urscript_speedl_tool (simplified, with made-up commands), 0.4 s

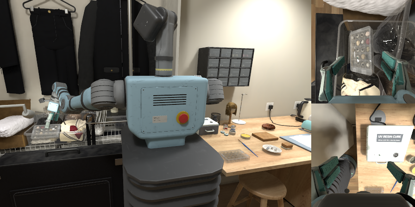R 296 349 1190, 0 100 0, 97 0 22, 120. L -631 367 952, -36 93 2, -21 -10 97, 97. Camera 755, 0 24 97, 100 -1 0

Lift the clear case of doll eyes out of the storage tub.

right: speedl(in_tool([0.000, 0.000, 0.000, 0.00, 0.00, 0.00]), a=5)
right: rq_move(0)
left: speedl(in_tool([-0.021, -0.005, 0.058, 0.00, 0.02, -0.06]), a=5)
left: rq_move(50)
